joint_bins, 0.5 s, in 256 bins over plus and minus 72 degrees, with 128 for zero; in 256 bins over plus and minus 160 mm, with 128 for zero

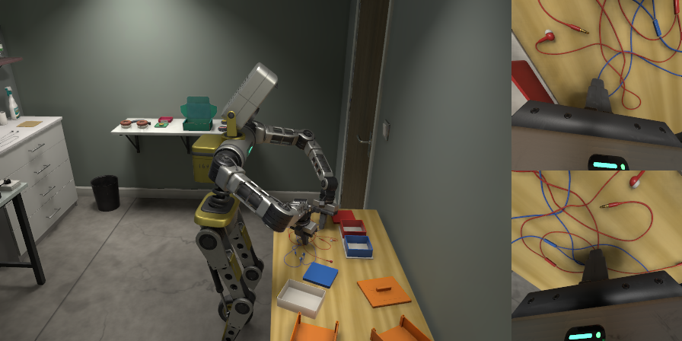R joints 72 37 -106 112 59 -57 24, 370 -76 814, 13 23 -97, 87 -50 0, 0. L joints 80 23 -110 84 94 -59 -59, 436 60 816, -10 -18 -98, -89 46 0, 0. Torso joints 447. Base. Camera 423 -1506 1801, -17 89 -41, 98 18 -1

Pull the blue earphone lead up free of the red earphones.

129 139 132 129 147 141 109 0 141 144 133 149 132 128 139 1 128 128 128 128
